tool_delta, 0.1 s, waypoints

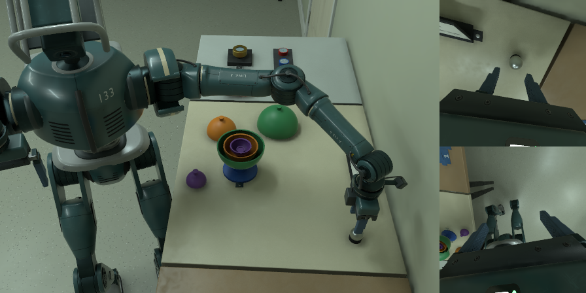R -441 701 594, 0 100 0, -96 0 -29, 110. L 344 959 687, 0 100 1, -6 1 -100, 54. Base. Camera 1039, -1 70 71, 100 2 0

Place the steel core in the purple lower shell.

R500500500 L512503515500501500500 B500500500
